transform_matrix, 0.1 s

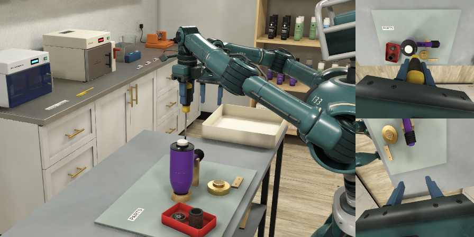R 501 -279 1111, 0 0 -100, 100 -8 0, 55. L 531 -34 1184, 0 0 -100, -32 -95 0, 29. Base. Camera 149 1352 1622, 27 -90 -33, -96 -29 2
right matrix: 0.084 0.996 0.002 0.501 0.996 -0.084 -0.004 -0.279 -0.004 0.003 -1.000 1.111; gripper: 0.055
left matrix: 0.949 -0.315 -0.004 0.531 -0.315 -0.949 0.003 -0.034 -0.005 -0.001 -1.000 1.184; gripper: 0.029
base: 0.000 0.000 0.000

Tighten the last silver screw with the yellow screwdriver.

left matrix: 0.986 0.167 -0.005 0.531 0.167 -0.986 0.001 -0.034 -0.005 -0.001 -1.000 1.184; gripper: 0.001
